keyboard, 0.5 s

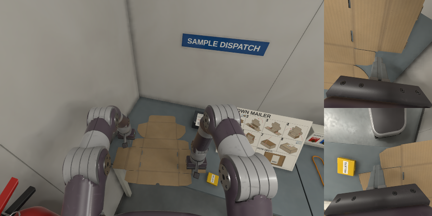R 170 830 357, 1 99 -10, -100 1 2, 0. L -203 827 552, 0 99 14, -100 -1 8, 0. Base. Camera 877, 0 70 72, 100 0 0

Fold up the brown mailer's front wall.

R> a30 r8 s6 i3 q16 j2 z73 L> d30 r7 s8 e20 l1 z33
